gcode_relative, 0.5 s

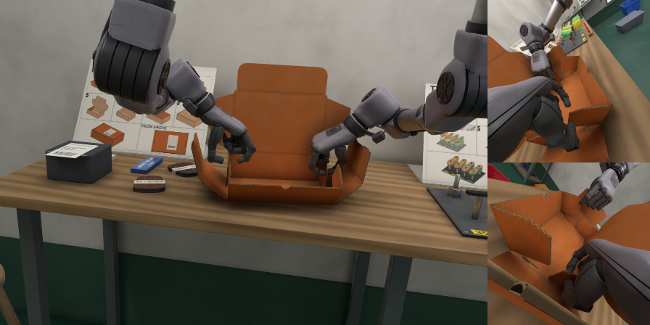R 412 -80 38, 21 0 -98, 1 100 1, 0, tips 15 35 108, 21 49 109, 5 45 62, -12 42 56, -28 40 51. L 332 159 82, 1 -6 -100, -17 98 -6, 17, tips 15 -24 108, 23 -68 110, 5 -43 75, -11 -40 66, -27 -38 59. Base. Camera -601 171 371, 96 -4 -29, -3 -100 6

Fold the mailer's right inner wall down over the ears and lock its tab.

T2 G91 G1 X-0.7 Y-0.4 Z-10.2 A0.0 B0.0 C0.0 S10.9
T2 M100 (thumb) 0.5 0.1 0.3
T2 M100 (index) 0.1 2.5 0.3
T2 M100 (middle) 0.0 0.2 -0.6
T2 M100 (ring) 0.1 -0.1 1.0
T2 M100 (little) 0.0 1.0 -0.1
